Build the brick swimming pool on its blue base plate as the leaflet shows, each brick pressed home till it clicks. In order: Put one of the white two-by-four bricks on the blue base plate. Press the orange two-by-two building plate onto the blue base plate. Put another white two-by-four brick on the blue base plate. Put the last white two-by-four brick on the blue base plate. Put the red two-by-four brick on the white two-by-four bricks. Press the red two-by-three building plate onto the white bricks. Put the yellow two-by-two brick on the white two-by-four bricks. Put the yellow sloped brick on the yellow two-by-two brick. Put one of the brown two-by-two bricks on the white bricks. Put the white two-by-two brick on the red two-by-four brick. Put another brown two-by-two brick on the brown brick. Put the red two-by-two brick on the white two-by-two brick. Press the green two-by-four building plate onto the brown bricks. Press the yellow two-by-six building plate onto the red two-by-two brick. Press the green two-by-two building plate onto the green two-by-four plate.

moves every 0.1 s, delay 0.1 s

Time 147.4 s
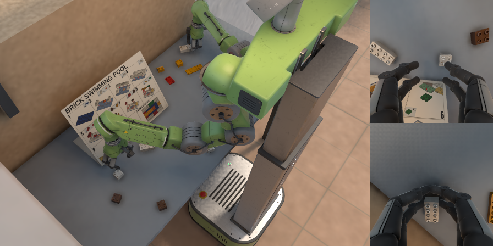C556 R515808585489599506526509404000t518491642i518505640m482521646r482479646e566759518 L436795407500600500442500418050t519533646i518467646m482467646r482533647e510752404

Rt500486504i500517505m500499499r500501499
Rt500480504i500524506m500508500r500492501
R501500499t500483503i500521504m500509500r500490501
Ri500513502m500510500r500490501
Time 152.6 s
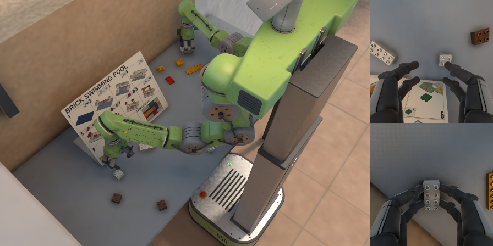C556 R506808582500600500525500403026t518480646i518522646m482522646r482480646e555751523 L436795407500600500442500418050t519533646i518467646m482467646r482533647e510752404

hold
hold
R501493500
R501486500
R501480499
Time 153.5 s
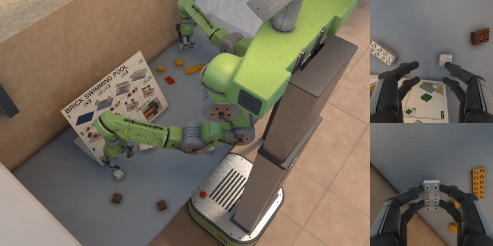C556 R502795575500600501538501407026t518480646i518522646m482522646r482480646e554749519 L436795407500600500442500418050t519533646i518467646m482467646r482533647e510752404

R477489454499474500500
R477494453499473499500e492505480
R478498454499474499500e492506480
R480503460499477500500e492507483 Le499499500
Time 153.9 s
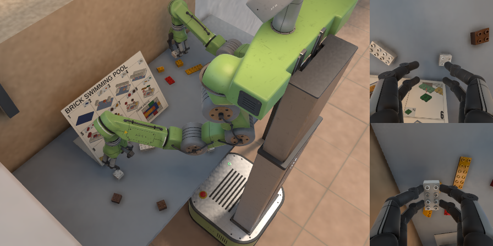C556 R492792555500600501570500429026t518480646i518522646m482522646r482480646e551752510 L436795407500600500442500418050t519533646i518467646m482467646r482533647e510753404

R484507467499481500500
R489507476499487500500
R494506485500492500500
R498503493500496500500
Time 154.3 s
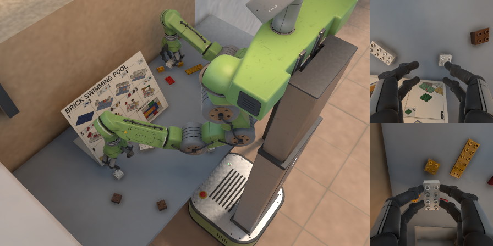C556 R486795544500600500584500445026t518480646i518522646m482522646r482480646e550754505 L436795407500600500442500418050t519533646i518467646m482467646r482533647e510752404

hold
hold
R501500500
hold
hold
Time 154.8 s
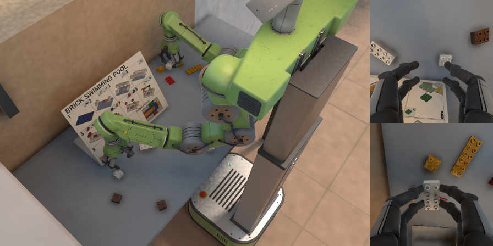C556 R486795543501600500584500446026t518480646i518522646m482522646r482480646e549754505 L436795407500600500442500418050t519533646i518467646m482467646r482533647e510752404

B493500495
B482501488
B469502479
B458503472
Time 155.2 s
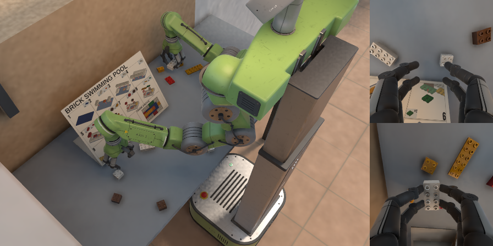C556 R492796542501600500583499444026t518480646i518522646m482522646r482480646e558754500 L438796408501600500440500420050t519533646i518467646m482467646r482533647e515752401

B448504465
B442505461
B439505459
B438505458
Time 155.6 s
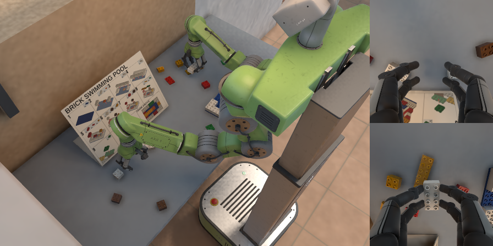C556 R522795533500600500576500435026t518480646i518522646m482522646r482480646e583754484 L454795405500600500432500427050t519533646i518467646m482467646r482533647e529752391

B440505459
B445505462
B452504467
B461502474
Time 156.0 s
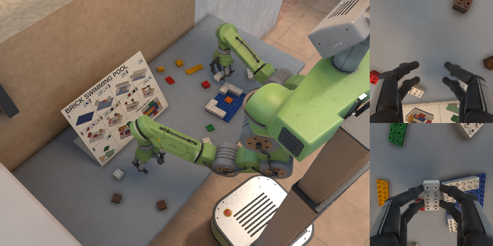C556 R553795520500600500568500427026t518480646i518522646m482522646r482480646e606754465 L470795401500600500423500436050t519533646i518467646m482467646r482533647e542752379

B472501481
B486501490
hold
hold
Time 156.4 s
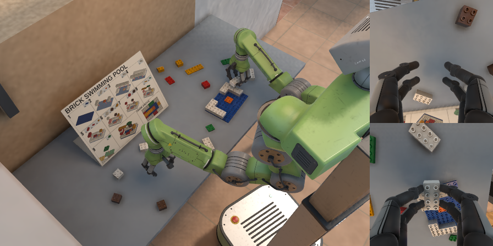C556 R565794513500600500564500423026t518480646i518522646m482522646r482480646e613754459 L476795399500600501420500440050t519533646i518467646m482467646r482533647e546752375

hold
hold
hold
hold
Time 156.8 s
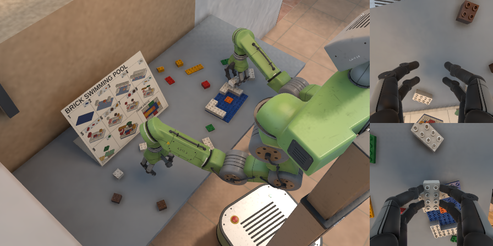C556 R564795515501600500564500423026t518480646i518522646m482522646r482480646e613754459 L475795400500600500420500439050t519533646i518467646m482467646r482533647e546752375

hold
hold
hold
hold
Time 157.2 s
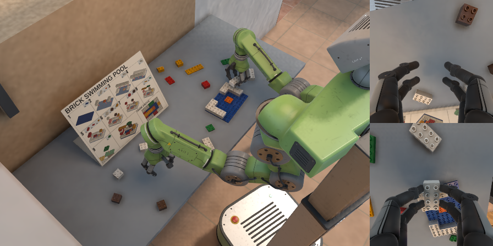C556 R564795514500600500564500423026t518480646i518522646m482522646r482480646e613754459 L476795400500600500420500439050t519533646i518467646m482467646r482533647e546752375

R493495493500497500500
R484493485500493501500
R473496477500489501500
R465501472500487500500
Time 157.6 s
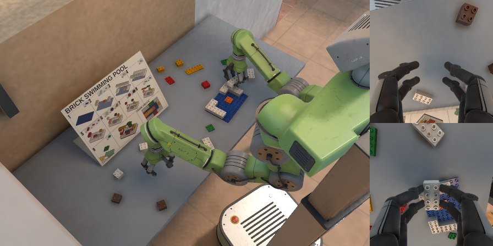C556 R559794510500600500570500428026t518480646i518522646m482522646r482480646e610753457 L476795400500600500420500439050t519533646i518467646m482467646r482533647e546752375

R465505474500488500500
R471509477500489500500
R481510483500492501500
R489508490500495501500
